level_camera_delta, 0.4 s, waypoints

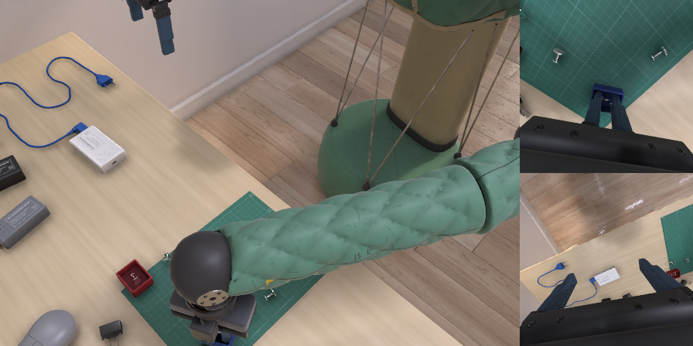R -189 487 714, 0 100 0, 57 0 -82, 110. L -64 724 269, 0 100 0, 95 0 -31, 17. Camera 744, 0 78 63, 100 0 0

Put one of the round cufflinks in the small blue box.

R500500500500500500500 L499500501500500500515
